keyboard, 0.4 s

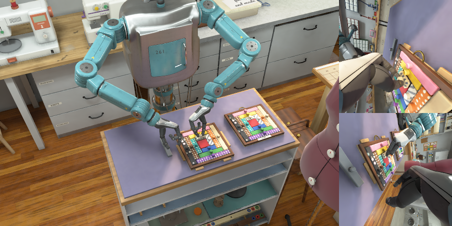R -22 1168 947, 20 81 -54, 94 0 34, 22, tips 15 21 125, 15 73 125, 6 43 74. L 105 1237 1065, 18 83 -54, 95 0 32, 4, tips 16 -32 124, 16 -58 126, 7 -44 65. Base. Camera 1293, -2 71 70, 100 3 0

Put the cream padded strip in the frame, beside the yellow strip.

L> f10 x4
